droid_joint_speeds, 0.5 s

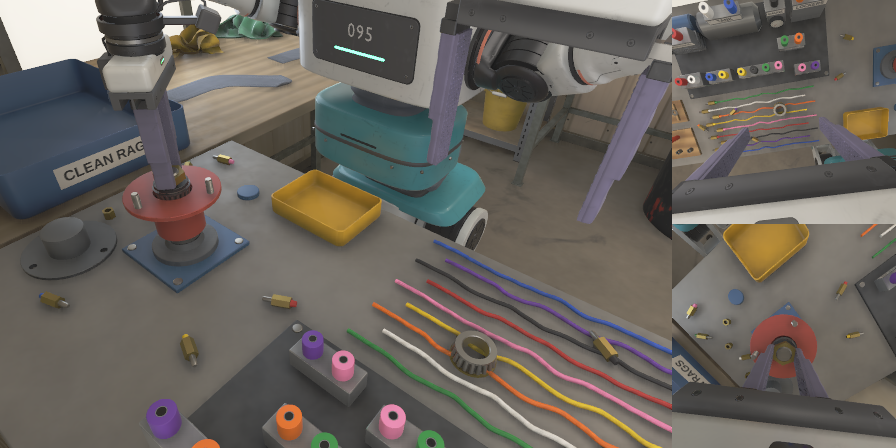R joints 110 23 -93 87 -71 96 -71, 471 -83 994, 0 0 -100, 70 71 0, 37. L joints 143 60 -110 97 120 -113 39, 380 339 1119, 0 0 -100, 0 -100 0, 128. Torso joints 290. Base. Camera 740 432 1326, -62 -49 -62, -63 77 2

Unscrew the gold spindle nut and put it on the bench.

[-0.13, 0.00, 0.18, 0.01, -0.12, 0.11, -2.05, 1.00, 0.00, 0.00, 0.00, 0.00, 0.00, 0.00, 0.00, 0.00, 0.001, 0.000, 0.000, 0.000]
